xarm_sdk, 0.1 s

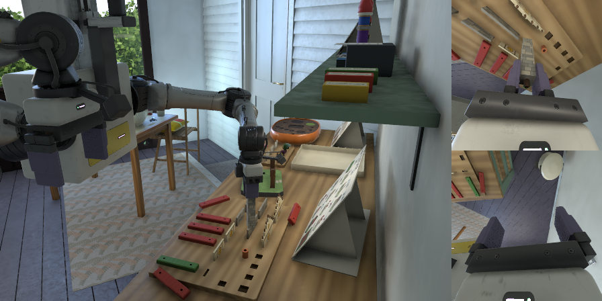R 312 -413 501, 0 0 -100, 0 -100 0, 94. L 464 143 202, 0 0 -100, 40 -92 0, 23. Base. Camera 664 -821 690, -26 91 -34, 96 27 -2
right.set_servo_cartesian([312.0, -413.4, 500.7, -179.9, -0.1, 0.0])
right.set_gripper_position(850)
left.set_servo_cartesian([464.3, 142.8, 201.6, 179.7, 0.1, 23.8])
left.set_gripper_position(211)
base.move(0.0, 0.0, 0.0)

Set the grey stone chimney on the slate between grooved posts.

right.set_servo_cartesian([311.9, -413.4, 501.0, -180.0, 0.0, 0.0])
left.set_servo_cartesian([458.3, 197.7, 207.8, 180.1, 0.1, 31.1])
left.set_gripper_position(0)
base.move(-0.1, 0.0, 0.0)
